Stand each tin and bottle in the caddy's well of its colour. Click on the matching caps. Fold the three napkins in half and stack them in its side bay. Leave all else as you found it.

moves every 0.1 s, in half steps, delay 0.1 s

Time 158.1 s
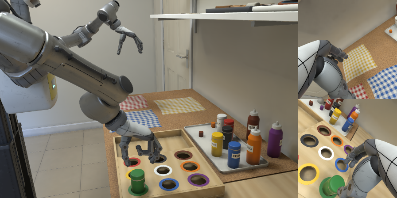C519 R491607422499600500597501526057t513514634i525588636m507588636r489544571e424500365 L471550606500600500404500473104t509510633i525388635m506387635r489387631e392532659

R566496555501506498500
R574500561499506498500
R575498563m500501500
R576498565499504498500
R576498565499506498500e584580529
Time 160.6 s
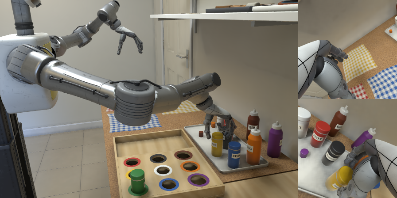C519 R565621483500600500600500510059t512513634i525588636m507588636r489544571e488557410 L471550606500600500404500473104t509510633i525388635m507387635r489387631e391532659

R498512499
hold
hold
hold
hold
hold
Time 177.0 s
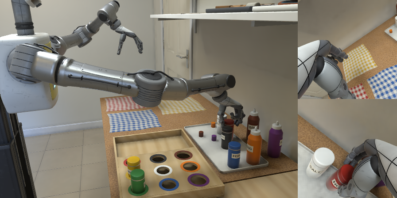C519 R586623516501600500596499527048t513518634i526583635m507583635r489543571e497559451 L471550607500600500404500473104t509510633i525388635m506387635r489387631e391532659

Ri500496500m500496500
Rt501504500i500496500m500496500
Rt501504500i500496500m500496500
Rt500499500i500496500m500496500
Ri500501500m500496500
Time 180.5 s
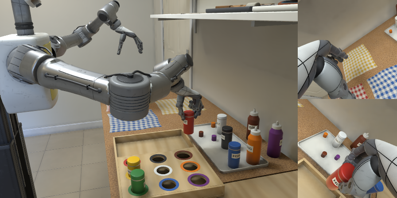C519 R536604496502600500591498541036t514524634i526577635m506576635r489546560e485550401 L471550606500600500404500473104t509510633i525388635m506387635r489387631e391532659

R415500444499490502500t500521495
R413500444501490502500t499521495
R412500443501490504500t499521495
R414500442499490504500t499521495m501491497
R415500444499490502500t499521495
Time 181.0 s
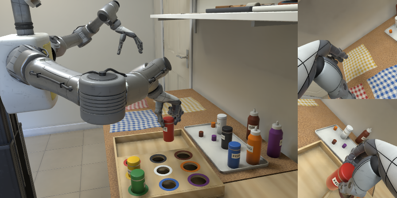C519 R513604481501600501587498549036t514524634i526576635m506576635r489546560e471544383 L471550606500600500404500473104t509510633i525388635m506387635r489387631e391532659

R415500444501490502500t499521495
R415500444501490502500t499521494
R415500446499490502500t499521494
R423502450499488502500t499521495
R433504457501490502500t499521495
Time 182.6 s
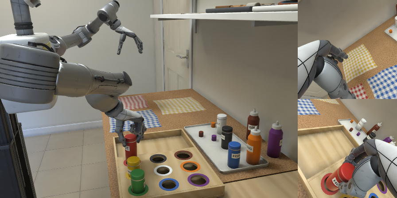C519 R480610459500600500580500560036t514524634i526576635m507576635r489546560e444525364 L471550606500600500404500473104t509510633i525388635m506387635r489387631e391532659

R494504495507488494500t499521495
R494506495505490496500t499521495
R497506497503494497500t499521495
R498506501502498499500t499521495
R498506501t499521495
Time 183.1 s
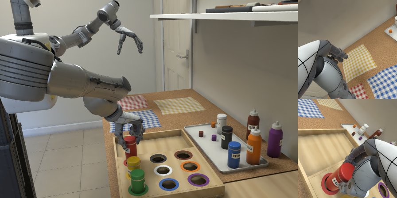C519 R479612458504600504574494567036t514524634i526576635m507576635r489546560e441524364 L471550606500600500404500473104t509510633i525388635m507387635r489387631e391532659

R498506501t499521495
R498504501t499521495
R498504499t499521495
R498506499t499521495
R498506501t499521495
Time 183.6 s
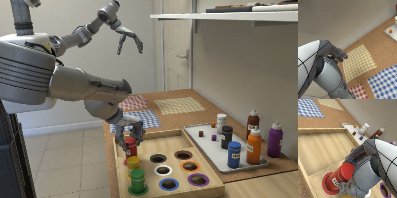C519 R480614458503600505574494567036t514524634i526576635m507576635r489546560e442525364 L471550606500600500404500473104t509510633i525388635m507387635r489387631e391532659

R498508501t499521495
R498508501t499521495
R498508501t499521495
R498508501t499521495
R498510499t499521495
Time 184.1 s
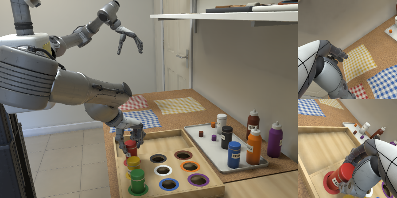C519 R480617459503600505574494567036t514524634i526576635m507576635r489546560e443527364 L471550606500600500404500473104t509510633i525388635m506387635r489387631e391532659

R498510499t499521495
R498508499t499521495
R498508501t499521495
R498508501t499521495
R498508501t499521495
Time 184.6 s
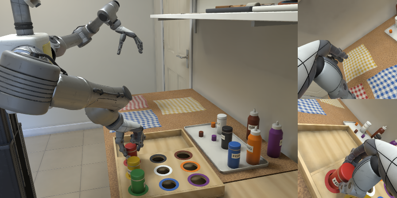C519 R480620458503600505574494567036t514524634i526576635m507576635r489546560e443530364 L471550606500600500404500473104t509510633i525388635m506387635r489387631e391532659

R498506501t499521495
R498504499t499521495
R498502499t499521495
R498502499t499521495
R496504501t499521495
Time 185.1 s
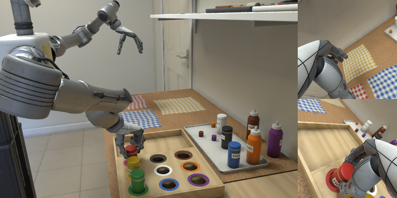C519 R480622458503600505574494567036t514524634i526576635m507576635r489546560e444531364 L471550606500600500404500473104t509510633i525388635m507387635r489387631e391532659

R496504501t499521495
R498504501t499521495
R498506499t499521495
R498498501t499521495
Rt499521495
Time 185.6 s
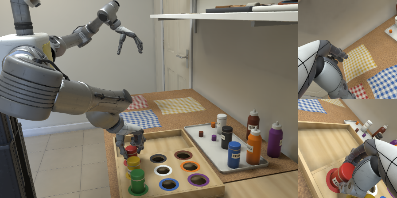C519 R480622458504600504574494567036t514524634i526576635m507576635r489546560e444532364 L471550606500600500404500473104t509510633i525388635m506387635r489387631e391532659

Rt499521495
Rt499521495
Rt499521495
Rt499521495
R498500499t499517496i498491498m500493498
Rt500506499i499497499m500497499
Rt500499500i500501500m500501500
hold
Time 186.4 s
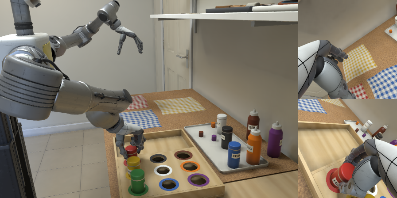C519 R480622458503600504574494567038t514523634i526577635m507577635r489546560e444532364 L471550606500600500404500473104t509510633i525388635m507387635r489387631e391532659

Rt500499500
Ri500501500m500501500
Rt500498500i500503500m500502500
Rt499494500i500508500m500508500r500499503
Rt499492500i500509500m500510500r500499506
Rt499494500i500506500m500507500r500499506
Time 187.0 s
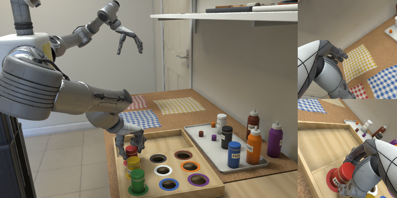C519 R480622458503600504574494567049t513518634i526584635m507583635r489546562e444532364 L471550606500600500404500473104t509510633i525388635m506387635r489387631e391532659

Rr500499506
Ri499500500r500499505
Rr500499504
hold
hold
R498488501
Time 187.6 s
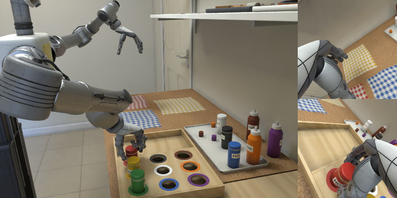C519 R480622458503600505574494567058t513513634i525588635m507588635r489544571e444532364 L471550606500600500404500473104t509510633i525388635m507387635r489387631e391532659

R498474501498500501500
R498458501497500503500
R502446501495500504500
R513446500495500504500
R521454502497500503500
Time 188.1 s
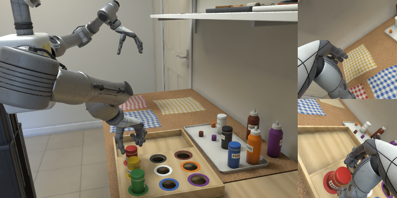C519 R480614458502600502574497567058t513513634i525587635m507588635r489544571e443526364 L471550606500600500404500473104t509510633i525388635m507387635r489387631e391532659

R525470501499506502500
R527482500498512501500
R534492501500518500500
R542496502500522500500i500501500
R559498503500526500500
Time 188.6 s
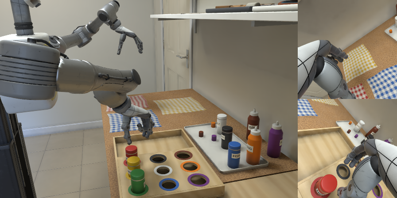C519 R487607459500600500579500561058t513513634i525587635m507588635r489544571e445524365 L471550606500600500404500473104t509510633i525388635m507387635r489387631e391532659

R576498503499530498500
R586498502499534498500
R588498503499534498500m499501500
R588496503499534498500
R588498503499534498500
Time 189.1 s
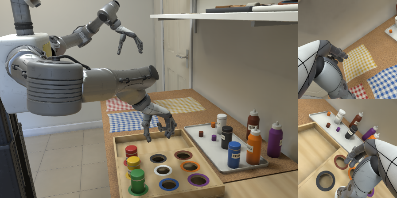C519 R507607460500600500593500537059t513513634i525588635m507588635r489544571e455534370 L471550606500600500404500473104t509510633i525388635m507387635r489387631e391532659

R588498503499534498500
R588498503499534498500t500499500
R588498503499534498500
R588498503499534498500
R589498505499536498500
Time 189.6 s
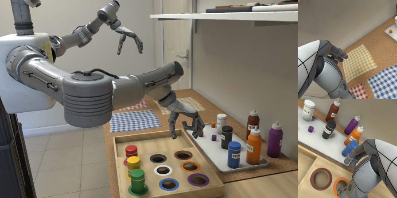C519 R531607460499600501600501507059t512513634i525588635m506589635r489544571e468544380 L471550606500600500404500473104t509510633i525388635m507387635r489387631e391532659

R591498504497536497500i500501500m500501500
R588500503497534497500
R588498503499534498500
R586498502499532498500
R580498501499530496500
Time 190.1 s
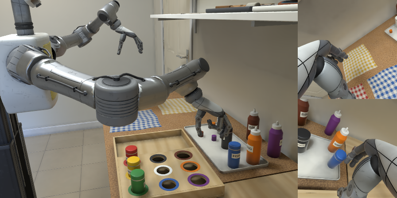C519 R555607462499600501597501475060t512513634i525589635m506589635r489544571e480549395 L471550606500600500404500473104t509510633i525388635m507387635r489387631e391532659

R563500502499528496500
R544502502499524496500
R534506501497518497500
R527512500498512499500m500499500
R525526499499508498500
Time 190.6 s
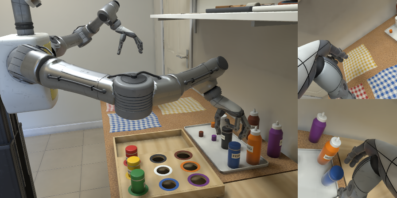C519 R571608462500600500589500454061t512513634i525589635m506589635r489544571e489551409 L471550606500600500404500473104t509510633i525388635m507387635r489387631e391532659

R520538498t500501500i500499500
R512542499
R502538499
R498532499
R498528499
